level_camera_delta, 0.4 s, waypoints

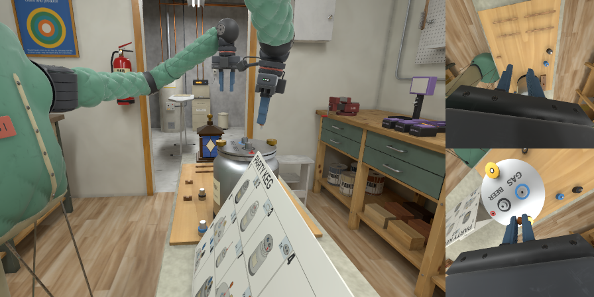R 109 113 694, -13 99 3, 28 1 96, 10. L 16 44 1025, -1 100 0, 96 0 -28, 30. Base. Camera 1189, 0 27 96, 100 -1 0

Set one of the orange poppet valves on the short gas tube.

R458508526501499500490 L500500500500500500500 B500500500
